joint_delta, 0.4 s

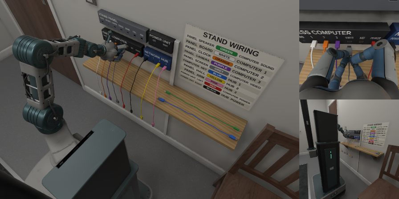R joints 18 61 15 116 7 -1 141, 281 -592 926, 3 -78 -63, -72 42 -56, 8, tips 0 -14 157, 21 0 125, 0 14 160, -14 0 160. Torso joints 493. Base. Camera -399 66 1693, 35 -50 -80, -82 -58 0

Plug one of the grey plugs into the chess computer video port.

R500500500500500500500492i500500500m500493497r507500497 B500500500
